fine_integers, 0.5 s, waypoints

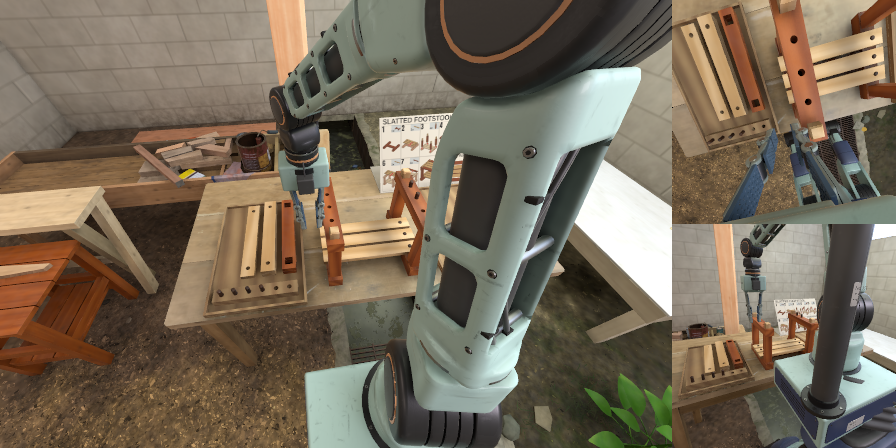R 422 123 994, 0 -1 -100, -1 -100 1, 26. Base. Camera -3 123 1458, 65 -10 -75, -15 -99 0
42167,12342,99400,31286,-99,-6,2600,0,0,0

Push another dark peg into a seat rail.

38375,26501,86863,31382,-228,-22,2600,3,-5,0
